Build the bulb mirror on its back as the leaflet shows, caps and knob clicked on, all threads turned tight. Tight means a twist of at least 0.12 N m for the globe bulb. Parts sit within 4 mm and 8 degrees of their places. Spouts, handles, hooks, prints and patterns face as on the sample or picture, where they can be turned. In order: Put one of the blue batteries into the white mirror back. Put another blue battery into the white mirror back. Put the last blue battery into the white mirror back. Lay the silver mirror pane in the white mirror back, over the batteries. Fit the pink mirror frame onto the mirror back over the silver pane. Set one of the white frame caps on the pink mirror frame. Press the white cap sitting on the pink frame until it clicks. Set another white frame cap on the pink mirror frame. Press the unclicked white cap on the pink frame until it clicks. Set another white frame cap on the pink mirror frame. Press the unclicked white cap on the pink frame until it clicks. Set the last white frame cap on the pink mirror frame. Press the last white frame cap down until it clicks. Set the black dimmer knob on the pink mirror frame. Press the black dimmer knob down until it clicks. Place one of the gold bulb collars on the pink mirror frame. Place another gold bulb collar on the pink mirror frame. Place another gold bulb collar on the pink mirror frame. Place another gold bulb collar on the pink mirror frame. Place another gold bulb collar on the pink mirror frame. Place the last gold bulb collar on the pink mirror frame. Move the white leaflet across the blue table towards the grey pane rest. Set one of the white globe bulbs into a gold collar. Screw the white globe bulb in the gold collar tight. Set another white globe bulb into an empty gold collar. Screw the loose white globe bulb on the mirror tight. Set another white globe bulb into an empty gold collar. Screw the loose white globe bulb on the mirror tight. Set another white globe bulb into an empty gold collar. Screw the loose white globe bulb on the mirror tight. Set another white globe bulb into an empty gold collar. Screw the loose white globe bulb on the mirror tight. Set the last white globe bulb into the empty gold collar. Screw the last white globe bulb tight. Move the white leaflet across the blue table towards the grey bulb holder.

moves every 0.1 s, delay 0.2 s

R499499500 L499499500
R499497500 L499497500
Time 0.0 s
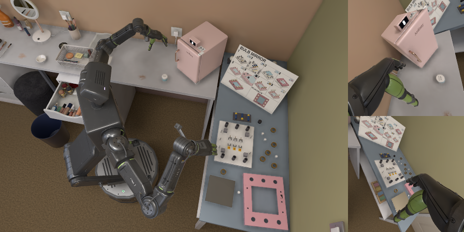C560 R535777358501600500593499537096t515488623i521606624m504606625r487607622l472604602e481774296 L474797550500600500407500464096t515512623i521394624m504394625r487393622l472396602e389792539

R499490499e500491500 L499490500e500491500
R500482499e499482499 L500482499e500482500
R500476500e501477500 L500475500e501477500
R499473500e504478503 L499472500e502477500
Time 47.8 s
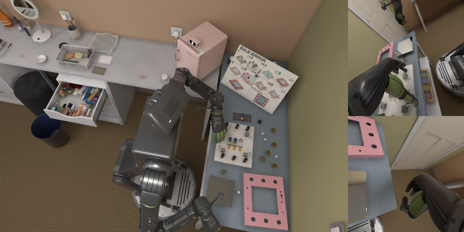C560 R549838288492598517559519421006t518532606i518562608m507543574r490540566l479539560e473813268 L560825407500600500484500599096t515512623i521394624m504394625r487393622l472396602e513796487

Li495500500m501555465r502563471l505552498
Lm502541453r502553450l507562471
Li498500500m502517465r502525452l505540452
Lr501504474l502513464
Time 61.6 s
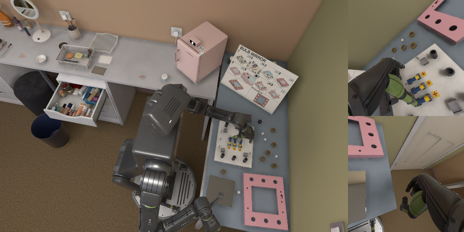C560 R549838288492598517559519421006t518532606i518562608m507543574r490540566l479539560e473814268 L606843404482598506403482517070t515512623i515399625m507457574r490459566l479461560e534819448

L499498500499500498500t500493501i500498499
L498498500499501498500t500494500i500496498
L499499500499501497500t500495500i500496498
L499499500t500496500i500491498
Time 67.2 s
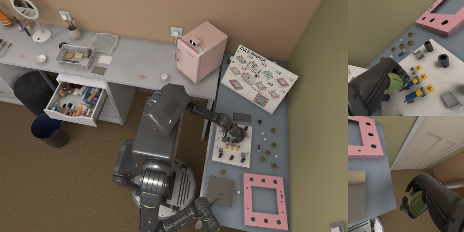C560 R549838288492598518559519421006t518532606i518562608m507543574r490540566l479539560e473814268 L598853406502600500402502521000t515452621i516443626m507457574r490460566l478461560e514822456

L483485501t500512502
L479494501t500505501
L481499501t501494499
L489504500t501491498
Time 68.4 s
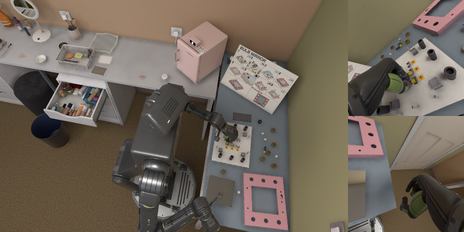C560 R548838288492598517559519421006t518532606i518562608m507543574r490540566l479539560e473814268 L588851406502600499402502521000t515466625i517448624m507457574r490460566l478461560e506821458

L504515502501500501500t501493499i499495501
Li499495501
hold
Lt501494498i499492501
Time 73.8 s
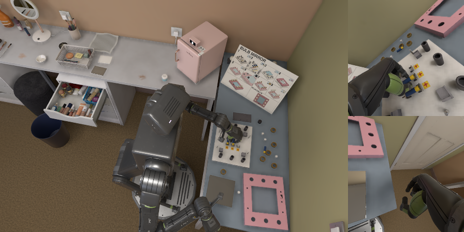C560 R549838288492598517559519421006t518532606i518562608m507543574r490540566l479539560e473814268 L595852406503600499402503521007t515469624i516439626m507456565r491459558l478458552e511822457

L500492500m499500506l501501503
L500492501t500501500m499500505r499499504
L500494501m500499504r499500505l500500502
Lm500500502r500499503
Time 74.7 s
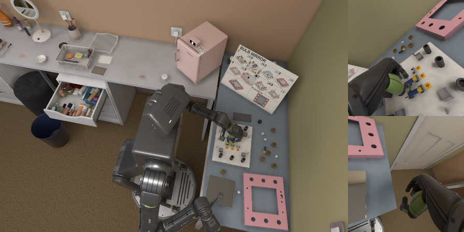C560 R549838288492598517559519421006t518532606i518562608m507543574r490540566l479539560e473814268 L595848406503600499402503521007t515469624i515437626m507457574r490460565l478460558e512821457

L500500500
L500500499t500496500i501506500
L500500499t499496500
L500501499t500498500i501504499
L500502499t501491497i502511496m500500498r500500498l500499499
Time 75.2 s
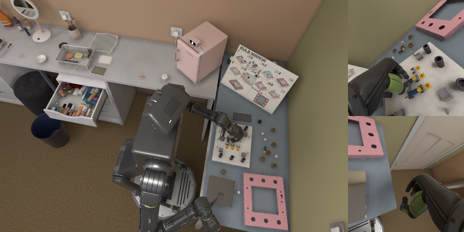C560 R549838288492598517559519421006t518532606i518562608m507543574r490540566l479539560e473814268 L595848406503600499402503521001t515466624i516443626m507456574r490460566l479461559e512821457

L500503500t500498500i500499500m499500500r500500499l500499500
L499505501i499496501r500500501
L498505501t500502501i499497501m500500501r500500501l500500501
L499504501500500501500t500498499i500505499m500500499r500500499l500501500
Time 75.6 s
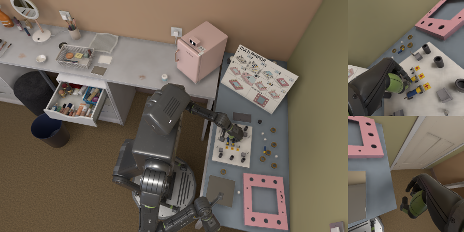C560 R549838288492598517559519421006t518532606i518562608m507543574r490540566l479539560e473814268 L595849405503600499402503521000t515461623i517449624m506456573r490460565l479461559e512822456

L499504501t500496499i501507498m500500497r500500497l500500498
Lt500496499i501507498
Lt500497499m500500497r500500497l501500497
Lt500499500i500503499m500500497r500500497l501500498
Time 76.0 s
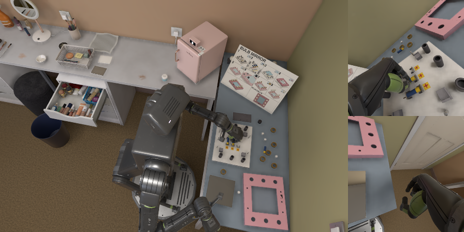C560 R549838288492598517559519421006t518532606i518562608m507543574r490540566l479539560e473814268 L595850405503600499402503521000t515460623i516446625m506456573r490460565l479461559e512822456

L499505502t500500499i500502499m501500497r500499498l500499498
L498507502501500501500t500501500m500500499
L498509502501500502500i500501499m500500501r500499500
L497510502t500498500i501503499r500500501l500501501
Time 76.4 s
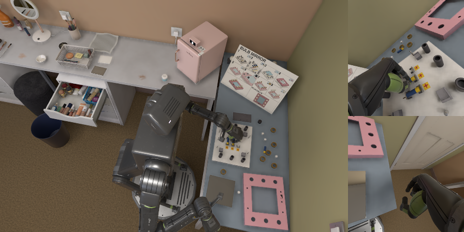C560 R549838288492598517559519421006t518532606i518562608m507543574r490540566l479539560e473814268 L595850405503600499402503521000t515461623i516446625m506456569r490459561l479460555e512822456

Lt500495499i501506498m500500499r499500500
Li501507498r500500499l500500499
Lt500497499
Lt500497499
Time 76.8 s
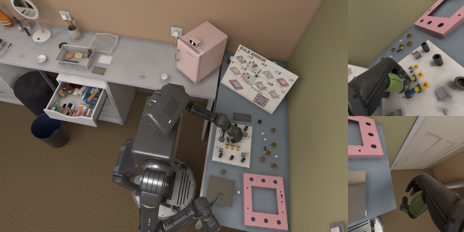C560 R549838288492598518559519421006t518532606i518562608m507543574r490540566l479539560e473814268 L595851405503600499402503521000t515460623i516446625m506456569r490459562l478461556e511822456

L498508502501500502500m500500499r500499499
L497510502501500503500m500500498r500499498l501500499
L496513503l501499499
L496516503501500503500m500500498l500499498
L495517504501500504500r499499499
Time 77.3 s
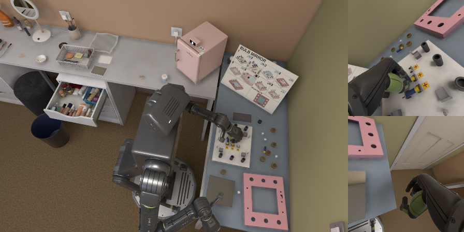C560 R549838288492598518559519421006t518532606i518562608m507543574r490540566l479539560e473814268 L595851405502600500402502521000t515460623i516446625m506456567r490458560l478460554e512822456

L494517503m500500498
Le498499503
hold
hold
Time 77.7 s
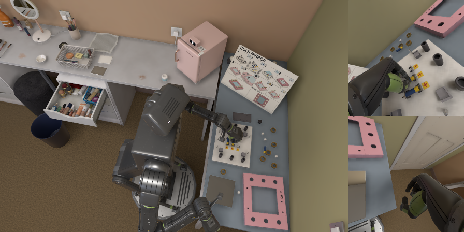C560 R549838288492598518559519421006t518532606i518562608m507543574r490540566l479539560e473814268 L595851405501600499402502521000t515459623i516445625m506456565r490458558l478459553e512822456

L496513503501500502500m500500501
L497508502501500501500r500501500
L498504501500500499500
L499500500
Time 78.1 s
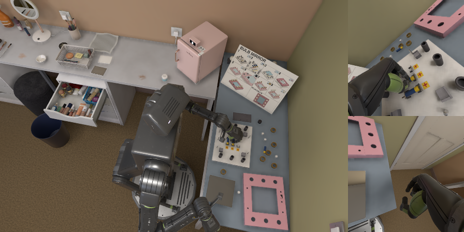C560 R549838288492598518559519421006t518532606i518562608m507543574r490540566l479539560e473814268 L595851405502600500402502521000t515459623i516445625m506456565r489457558l478459553e512821457

L499494501500501499500
L500487501
L502478500500501500500i501504498
L506472499t500502501i499496501m500501509r500501508l501502507
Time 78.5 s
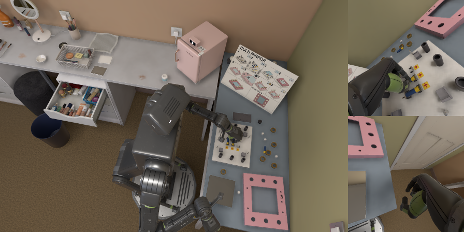C560 R549838288492598517559519421006t518532606i518562608m507543574r490540566l479539560e473814268 L595850405504600500402504522000t515459623i517448625m506456566r490458558l478459552e512821457

L517477497500502500500
L517488497t500502501
Li500499500
hold
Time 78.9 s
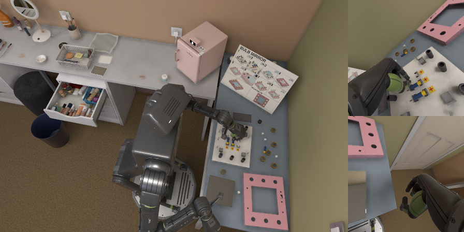C560 R549838288492598517559519421006t518532606i518562608m507543574r490540566l479539560e473814268 L598841405504600499403504523000t515461624i516445625m506457573r490460564l479461558e518820457

hold
L506499499t500508500i499491500
L515499497500501500500t500509500
L527499495500502500500
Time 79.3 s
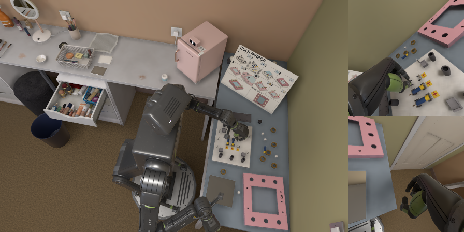C560 R549838288492598517559519421006t518532606i518562608m507543574r490540566l479539560e473814268 L600840404504600499403504524000t515462624i516445625m506457574r490459566l479461559e520820456

L536498494500502500500
L542498492500502500500
L545498492500502499500
L547498491500502499500
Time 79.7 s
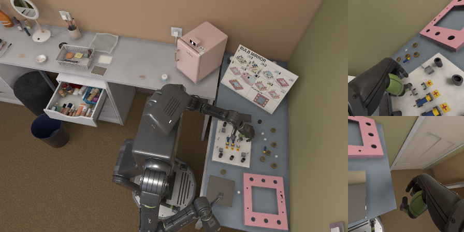C560 R549838288492598517559519421006t518532606i518562608m507543574r490540566l479539560e473814268 L611840403503600499404503526009t515471624i515436625m506457575r490459566l479461559e529819453

L546498492500503500500
L544500492
L540505493500502499500
L528514495
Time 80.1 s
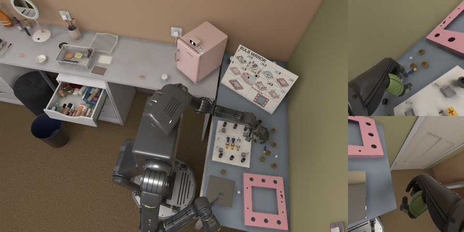C560 R549838288492598517559519421006t518532606i518562608m507543574r490540566l479539560e473814268 L632839399503600499405503530010t515471624i515436625m506457575r490459566l479461559e545814445

L514521498500501499500
L505520499
L500514501
L499508501
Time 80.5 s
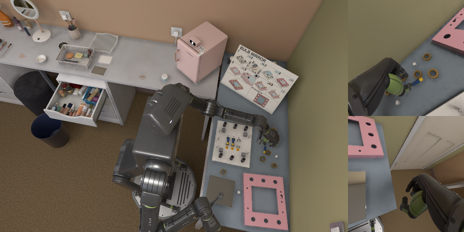C560 R549838288492598517559519421006t518532606i518562608m507543574r490540566l479539560e473814268 L645845397503600499405503532010t515471624i515436625m506457575r490459566l479461559e553810438

L499504501
hold
hold
hold
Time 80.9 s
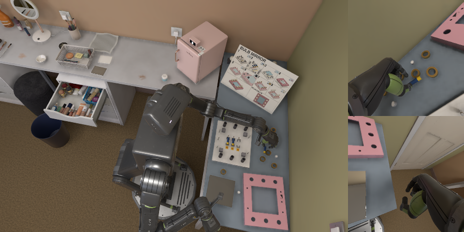C560 R549838288492598517559519421006t518532606i518562608m507543574r490540566l479539560e473814268 L645850397503600499405503532010t515471624i515436625m506457575r490459566l479461559e552810438

hold
hold
L499498501
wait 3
L498504501500499500500
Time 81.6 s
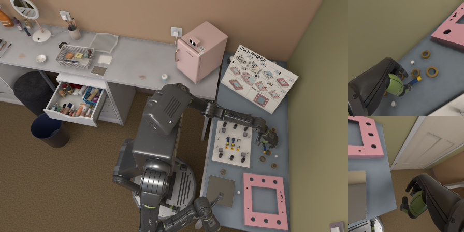C560 R549838288492598517559519421006t518532606i518562608m507543574r490540566l479539560e473814268 L645849397503600499405503532010t515471624i515436625m506457575r490459566l479461559e552810438

L498509501500498500500
L498512501
L498511500
L498510500
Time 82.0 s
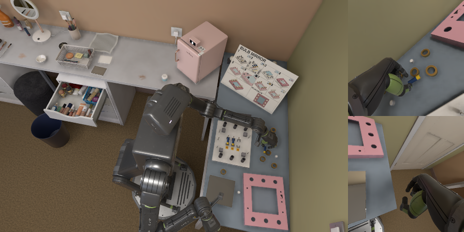C560 R549838288492598517559519421006t518532606i518562608m507543574r490540566l479539560e473814268 L645852398503600499405503530010t515471624i515436625m506457575r490459566l479461559e551811437

L499509500
hold
L499502501
Lt501499500
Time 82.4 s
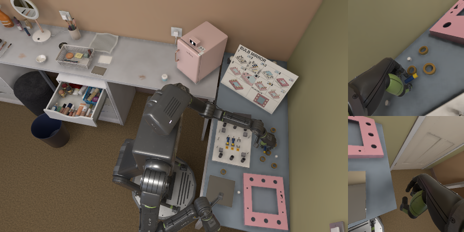C560 R549838288492598517559519421006t518532606i518562608m507543574r490540566l479539560e473814268 L644856397503600499405503530010t515471624i515436625m506457575r490459566l479461559e551812437

hold
Lt500494500i500505500
L500501501502500504500t500495500
L501500500503499508500t500494500i500505500
L502500500502499506500t500494500i500505500
L500500500501500502500t500495500
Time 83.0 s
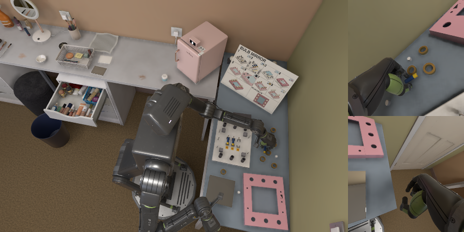C560 R549838288492598517559519421006t518532606i518562608m507543574r490540566l479539560e473814268 L644856397501600500405501530006t515469625i515439626m506457575r490459566l479461559e552811436

Lt501495498i501503499m500500499
Lt501490496i501507497m500500497r500500497l500500498
L499500501t502489496i502511496l501500497
L499498501t501489496i502512495m500500497r500500497
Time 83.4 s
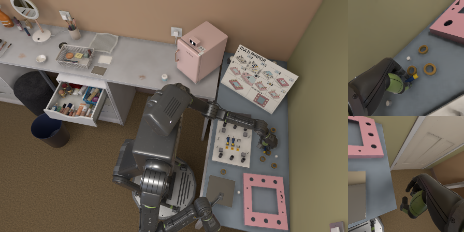C560 R549838288492598518559519421006t518532606i518562608m507543574r490540566l479539560e473814268 L645856397495600502405495529002t515466625i516442626m506457574r490459566l479461559e555809434

L499493501t501488496i502513495m500500497r500500497l501499497
L499486500m500500497
L499479500500499500500i502511496m500500497r500500497l500500498
L499474501t502487496m500500497r500499497l500500498
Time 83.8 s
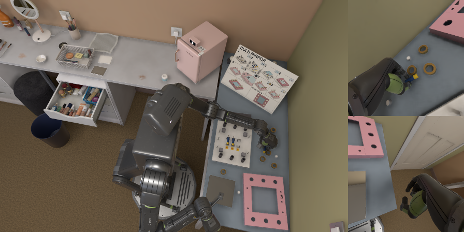C560 R549838288492598518559519421006t518532606i518562608m507543574r490540566l479539560e473814268 L645855397495600502405495530001t515465624i516443625m506456571r490459562l479461556e554809434

L496472502500498500500
L489473503m500500497r500499497l500499498
L477482506500498500500
L465491509m500500497r500499498l500499498
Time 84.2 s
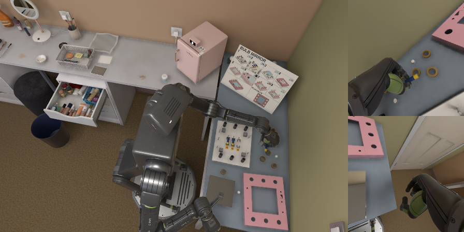C560 R549838288492598517559519421006t518532606i518562608m507543574r490540566l479539560e473814268 L644846397495600502404495528001t515465624i516443625m506456567r490459559l479460553e555808436

L459497511499498500500
L458498511499498500500
L457500511500498501500m500499499r500499499l500499500
L457500510500498501500
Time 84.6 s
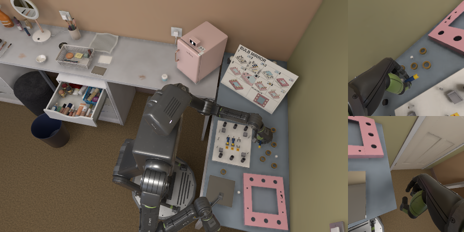C560 R549838288492598518559519421006t518532606i518562608m507543574r490540566l479539560e473814268 L633840400496600502404495526001t515465624i516443625m507456564r490458557l478459551e547813443

L459501510
L462503510500499501500
L472510507500499501500
L484515504500499500500
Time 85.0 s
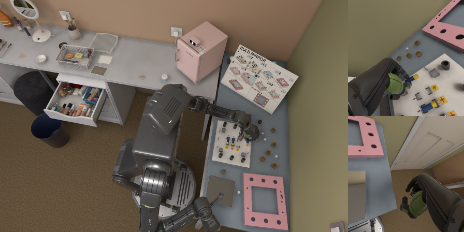C560 R549838288492598517559519421006t518532606i518562608m507543574r490540566l479539560e473814268 L615841404496600501403496523001t515465624i516443625m507455563r490457556l478458551e533818451

L493515501
L498511500
L499507500500500501500
L500503500
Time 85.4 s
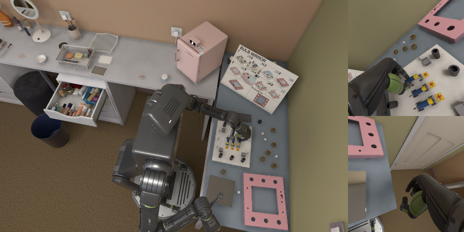C560 R549838288492598517559519421006t518532606i518562608m507543574r490540566l479539560e473814268 L604846406496600501402495521001t515465624i516443625m507455563r490457556l478458551e525820454

L500500500
hold
hold
L499499501503499499500
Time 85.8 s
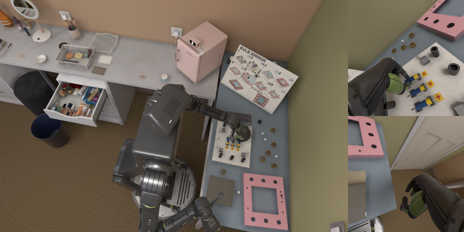C560 R549838288492598517559519421006t518532606i518562608m507543574r490540566l479539560e473814268 L604848406495600501402494521001t515465624i516443625m507455563r490457556l478458551e524820454

L499499501506497498500
L499499500507497498500
L499500500506497498500
L500501500504498499500
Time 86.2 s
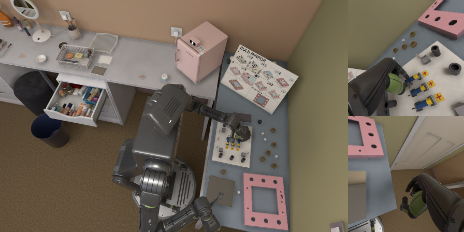C560 R549838288492598517559519421006t518532606i518562608m507543574r490540566l479539560e473814268 L604848406496600507402495519001t515465624i516443625m507455563r490457556l478458551e524820453

L499503500
L499502499
L499501498
L499500499498500500500
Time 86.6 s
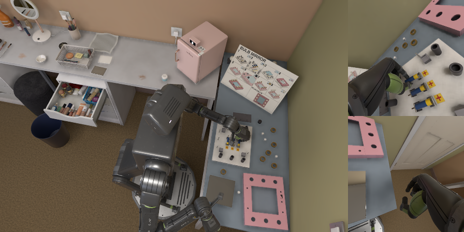C560 R549838288492598517559519421006t518532606i518562608m507543574r490540566l479539560e473814268 L604849407497599512401495516001t515465624i516443625m507455563r490457556l478458551e525821451

L499501501496500501500
L500502502494500501500
L500503502494500501500
L500502502495500501500
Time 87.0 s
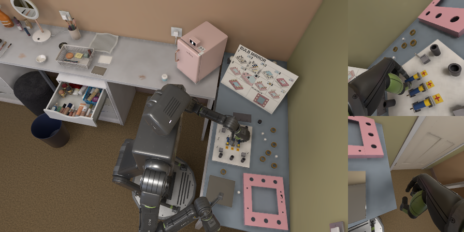C560 R549838288492598517559519421006t518532606i518562608m507543574r490540566l479539560e473814268 L604850406496600508401495516001t515465624i516443625m507455563r490457556l478458551e524821452

L500501502497500501500t503487496
hold
hold
Lt502490497i501508497
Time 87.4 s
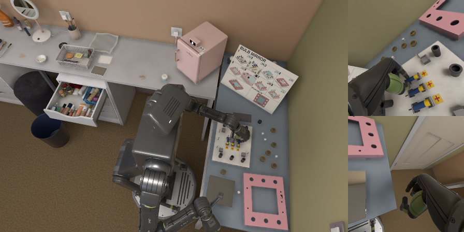C560 R549838288492598517559519421006t518532606i518562608m507543574r490540566l479539560e473814268 L604851406495600502402495517001t515465624i516443625m507455563r490457556l478458551e523821453

L499499501t500497499i500503499
L499496501t500501500i500499500
L500493501t500503500i500497500
L500491501t500503500
L500491500i500497500m500500502r500501501l500501501
L500494500i499498500m500500504r500500503l500500503
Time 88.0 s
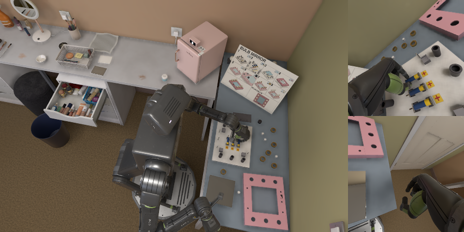C560 R549838288492598517559519421006t518532606i518562608m507543574r490540566l479539560e473814268 L604850407495600502402494517003t515466624i516442625m507455563r490457556l478458551e523821453

L500497501i499498500m500501504r500501504l500501504
L499498501m500503505r500503504l501502506
Lm500501505r500502505
Lm500500503r500500504l500500502
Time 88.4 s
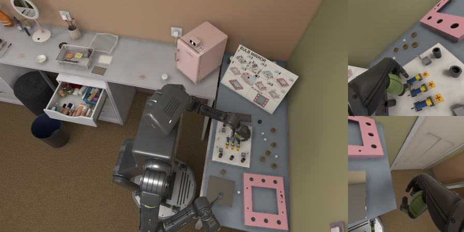C560 R549838288492598517559519421006t518532606i518562608m507543574r490540566l479539560e473814268 L604847406495600502402495517007t515469624i516439625m507455566r490457558l478458553e524820453

Lm500500502r500499503l500500502
Lm499500502r500500502
hold
L500500500m500500502r500501501
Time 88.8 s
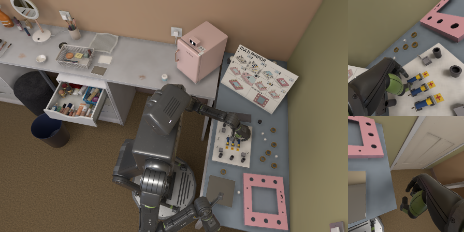C560 R549838288492598517559519421006t518532606i518562608m507543574r490540566l479539560e473814268 L604847407495600502402495517006t515469624i515437625m507457571r490459564l478460559e524820453

Lm500499502
L500499499r500500501
hold
hold
hold
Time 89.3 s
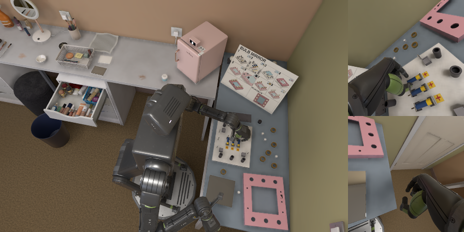C560 R549838288492598517559519421006t518532606i518562608m507543574r490540566l479539560e473814268 L604847406495600502402495517007t515469624i515437625m506457574r490460566l478460559e524820453

L498500499499501498500t500496500i500504500
L497500496498502497500
L497500496499502496500t500496500i500504500
L497500496499502496500t500496500i501504500
